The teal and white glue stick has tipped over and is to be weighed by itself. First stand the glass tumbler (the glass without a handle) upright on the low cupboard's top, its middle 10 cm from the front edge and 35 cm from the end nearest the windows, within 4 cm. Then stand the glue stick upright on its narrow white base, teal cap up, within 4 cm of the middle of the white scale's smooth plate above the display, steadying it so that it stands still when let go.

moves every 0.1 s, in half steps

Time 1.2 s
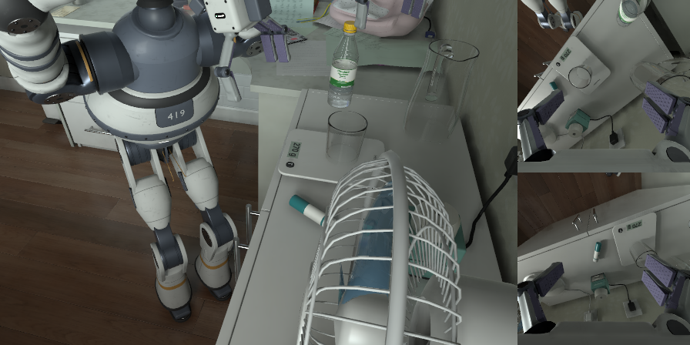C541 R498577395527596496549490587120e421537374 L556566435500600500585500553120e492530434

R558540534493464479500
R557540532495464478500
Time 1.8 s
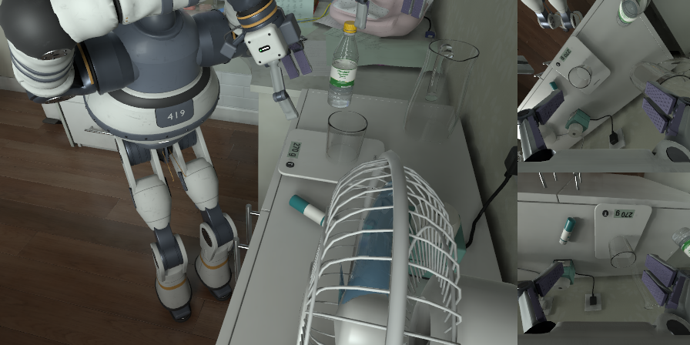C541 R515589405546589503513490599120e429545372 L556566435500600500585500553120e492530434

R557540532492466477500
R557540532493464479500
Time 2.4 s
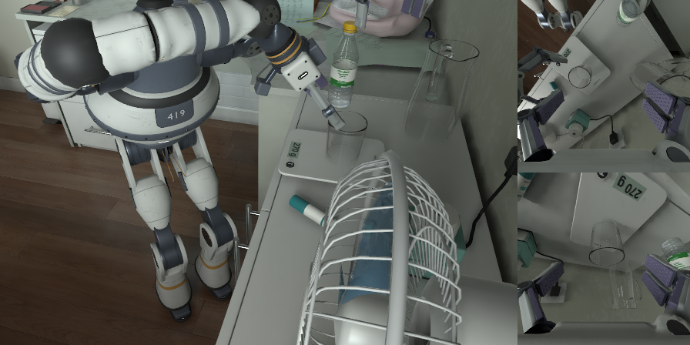C541 R532600414559579516477498597120e438555371 L556566435500600500585500553120e492530434

R530520515496482489500
R515510508497490492500
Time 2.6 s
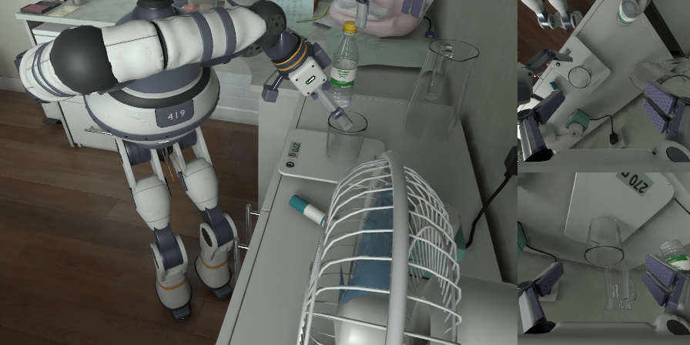C541 R534602415561578518472499596120e440557371 L556566435500600500585500553120e492530434

hold
R503502501
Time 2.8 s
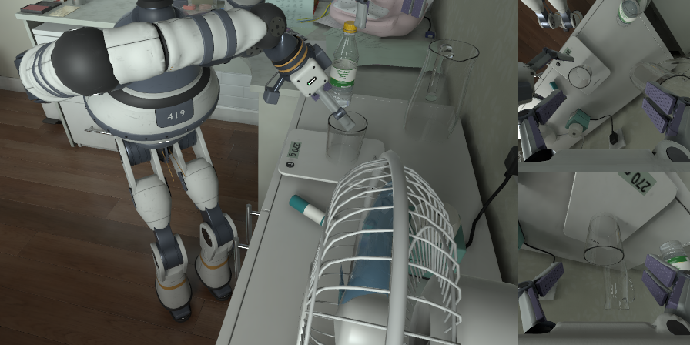C541 R534602416561577518471501596120e440558371 L556566435500600500585500553120e492530434

hold
hold
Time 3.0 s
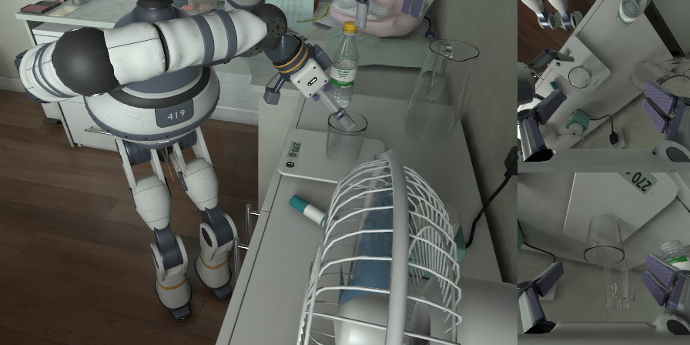C541 R535602415561577518471500596120e441558371 L556566435500600500585500553120e492530434

R503514501
R509528503502500499494
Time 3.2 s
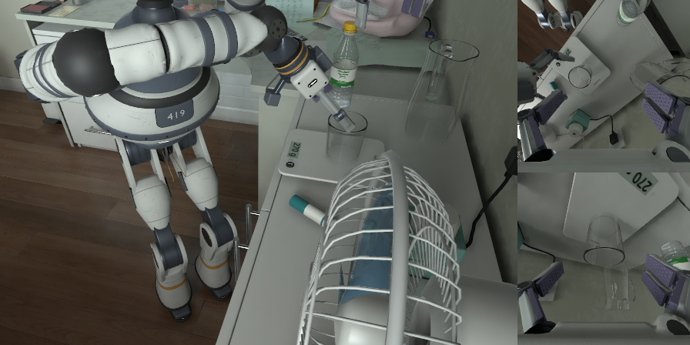C541 R535604416561577519471500596120e441558371 L556566435500600500585500553120e492530434

R516548505
R521560506500500500490
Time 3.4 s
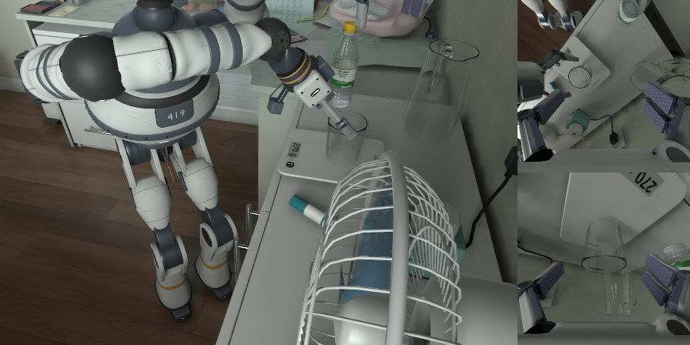C541 R537609416561577519471500596115e442560372 L556566435500600500585500553120e492530434

R523560507e523532507
R526554508500500500497
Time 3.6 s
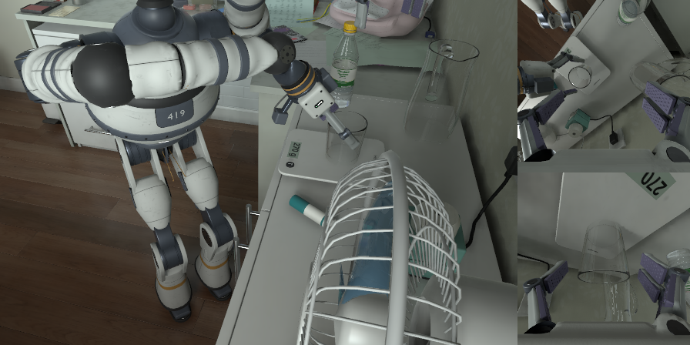C541 R539614417561577519471500596110e445563373 L556566435500600500585500553120e492530434

R525540506
R519526506
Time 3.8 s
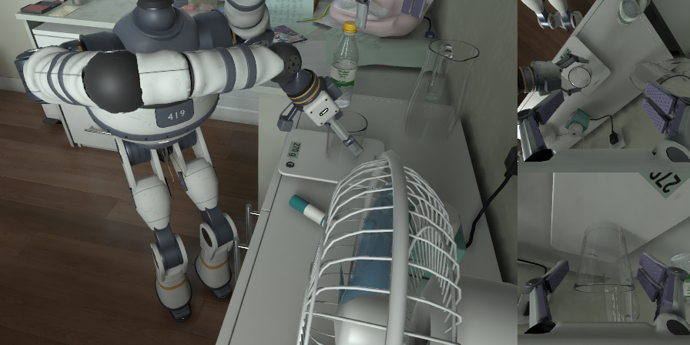C541 R542619418561577519470499596108e447566374 L556566435500600500585500553120e492531434

R509514503
R504506501
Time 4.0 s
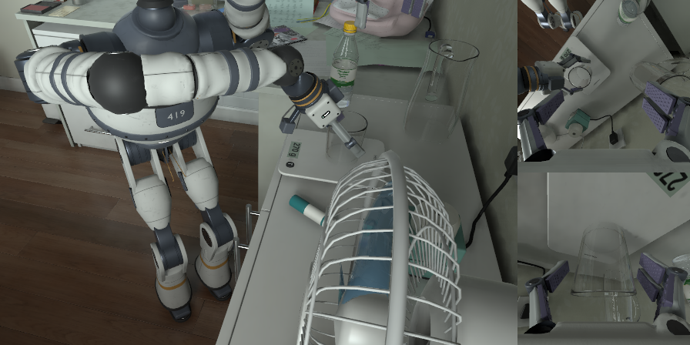C541 R543620418561577519471500596108e449567375 L556566435500600500585500553120e492530434

hold
R500500500500500500460
R500498500500500500460
